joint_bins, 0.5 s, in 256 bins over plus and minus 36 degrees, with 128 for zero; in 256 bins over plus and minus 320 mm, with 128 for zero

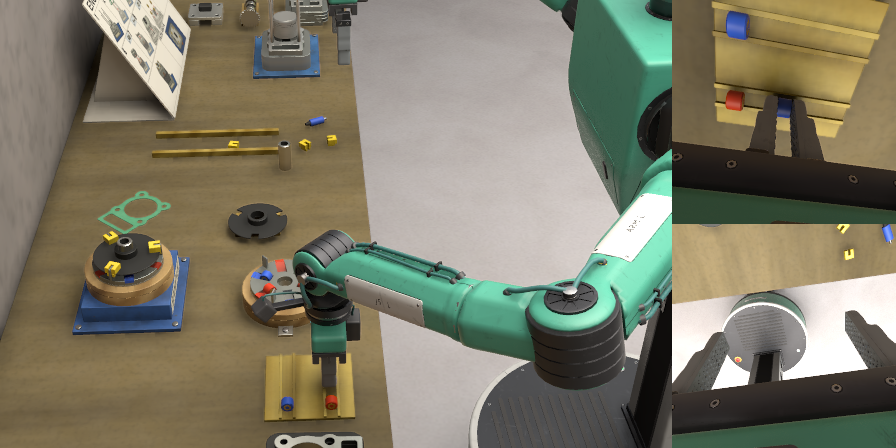R joints 114 48 -95 107 109 -97 60, 533 -224 299, 0 0 -100, 0 -100 0, 110. L joints 87 52 -101 99 86 -77 45, 595 299 28, 0 0 -100, -5 -100 0, 13. Torso joints 579. Camera 656 1341 1082, -6 -80 -60, -100 8 -1

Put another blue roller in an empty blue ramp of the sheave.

128 128 128 128 128 128 128 255 135 129 131 131 133 121 131 21 128
